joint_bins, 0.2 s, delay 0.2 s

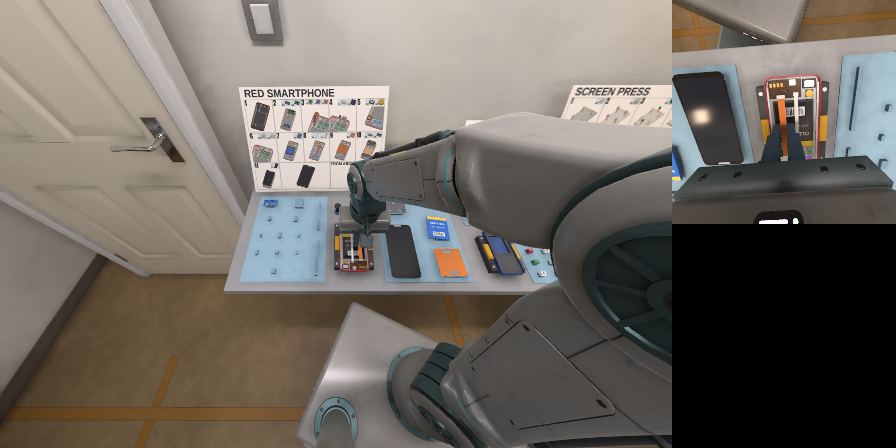R joints -70 4 -22 130 2 47 19, 287 256 44, 0 0 -100, -45 89 0, 8. Torso joints 405. Base. Head 26 55. Camera -12 181 553, 52 25 -82, 44 -90 0

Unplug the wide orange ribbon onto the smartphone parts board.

127 128 129 123 128 133 131 13 128 128 128 128 128 128
